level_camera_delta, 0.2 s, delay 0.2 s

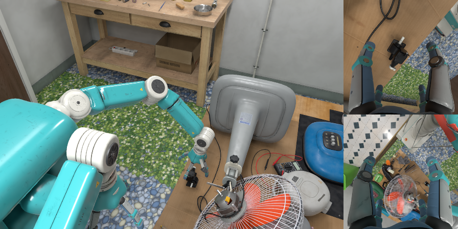R -134 587 323, 0 100 -1, 38 1 92, 126, tips 0 -73 123, 72 0 123, 0 72 123, -72 0 123. L 103 1061 819, -16 98 7, -54 -3 -84, 126, tips 0 73 123, 73 0 123, 0 -73 123, -73 0 123. Camera 1776, 0 67 74, 100 0 0

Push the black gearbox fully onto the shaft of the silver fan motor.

R500500500500500500500 L501516496500500500482t500487500i487500500m500513500r513500500
